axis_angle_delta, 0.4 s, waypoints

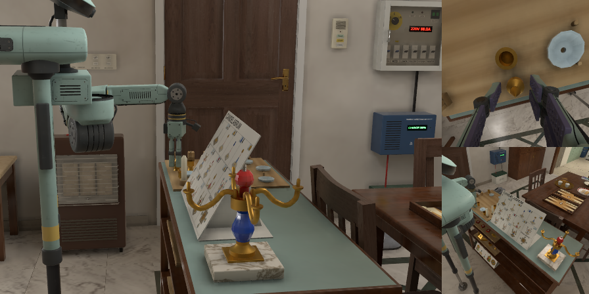R 543 303 46, 0 0 -100, -40 -92 0, 46. Base. Camera 139 -1622 515, 28 94 -21, 96 -28 2

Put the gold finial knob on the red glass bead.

position: 0.0 0.0 -1.3; rotation: 0.64 -0.74 -0.20 0.3
base: 0.0 0.0 0.0
